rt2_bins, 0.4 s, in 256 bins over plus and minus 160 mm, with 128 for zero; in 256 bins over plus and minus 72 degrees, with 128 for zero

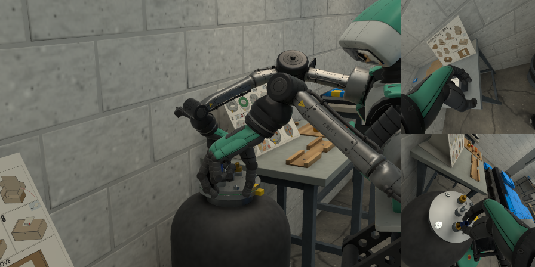R 525 -126 95, 0 0 -100, -50 -87 1, 9, tips 15 34 125, 24 58 126, 6 57 126, -10 41 59, -21 41 54. L 339 399 232, 0 -1 -100, -99 -17 1, 44, tips 15 -17 125, 24 -76 125, 6 -77 125, -10 -40 66, -22 -39 60. Base. Camera 100 1205 567, 33 -91 -26, -94 -34 -3

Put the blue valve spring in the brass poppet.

0 128 128 127 128 128 128 255 128 128 128 128 128 128 128 128 128 128 128 128 128 128 128 128 128 128 128 128 128 138 128 128 128 128 128 128 128 128 128 128 128 128 128 128 128 128 128 128
